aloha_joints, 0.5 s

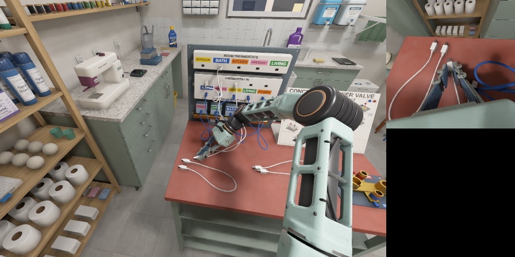R joints 18 57 33 84 12 59 -115, 533 196 24, -25 59 -76, 92 39 -1, 16. Torso joints 370. Base. Camera 3 149 636, 76 13 -64, 17 -99 0
[0.319, 0.992, 0.583, 1.459, 0.213, 1.029, -2.010, 0.12, 0.370, 0.000, 0.000, 0.000]

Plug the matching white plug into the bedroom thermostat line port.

[0.392, 0.828, 0.620, 1.675, 0.292, 0.974, -2.025, 0.06, 0.370, 0.000, 0.000, 0.000]
